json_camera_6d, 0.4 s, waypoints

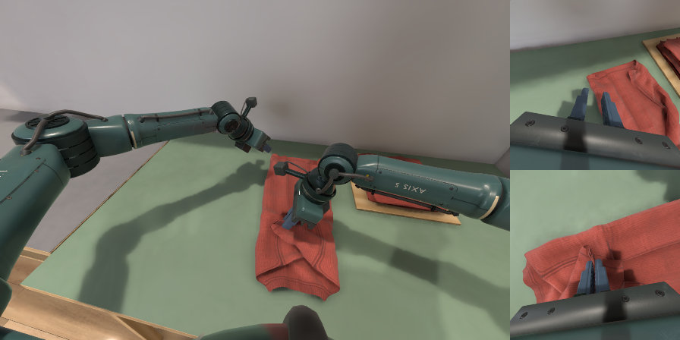R 82 130 512, -34 68 65, 21 -62 76, 4. L 28 -74 667, 48 24 84, 73 43 -54, 25. Base. Head 11 39. Camera 457, 0 -78 -63
{"right": {"position": [0.082, 0.130, 0.512], "rotation": [-0.919, -0.389, -0.068, 0.208, -0.621, 0.756], "gripper": 0.004}, "left": {"position": [0.028, -0.074, 0.667], "rotation": [0.488, -0.872, -0.029, 0.729, 0.426, -0.536], "gripper": 0.025}, "base": [0.000, 0.000, 0.000], "head": [0.199, 0.682]}

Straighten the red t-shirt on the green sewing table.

{"right": {"position": [0.081, 0.131, 0.513], "rotation": [-0.917, -0.393, -0.073, 0.206, -0.621, 0.756], "gripper": 0.005}, "left": {"position": [0.028, -0.075, 0.667], "rotation": [0.488, -0.872, -0.029, 0.729, 0.426, -0.536], "gripper": 0.025}, "base": [0.000, 0.000, 0.000], "head": [0.199, 0.685]}
